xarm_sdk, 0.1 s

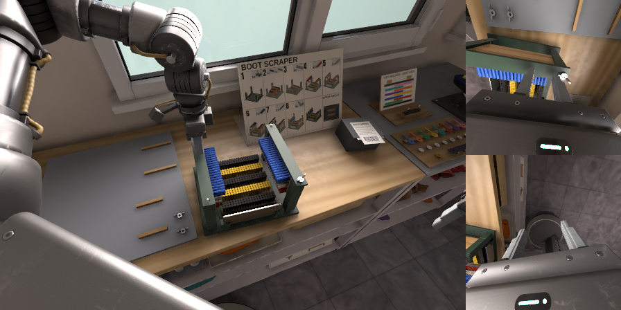R 422 -305 225, 0 0 -100, -44 -90 0, 68. L 482 281 182, 0 0 -100, 83 56 0, 36. Base. Camera 123 30 630, 61 25 -76, 38 -93 0
right.set_servo_cartesian([422.0, -305.3, 225.0, 180.0, -0.1, -26.0])
right.set_gripper_position(526)
left.set_servo_cartesian([481.7, 281.0, 181.8, 179.8, 0.1, 123.8])
left.set_gripper_position(278)
base.move(0.0, 0.0, 0.0)

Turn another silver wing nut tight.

right.set_servo_cartesian([421.8, -305.7, 225.1, 180.0, -0.1, -26.0])
left.set_servo_cartesian([475.0, 297.0, 181.7, 180.1, 0.0, 130.8])
left.set_gripper_position(276)
base.move(-0.1, 0.0, 0.0)
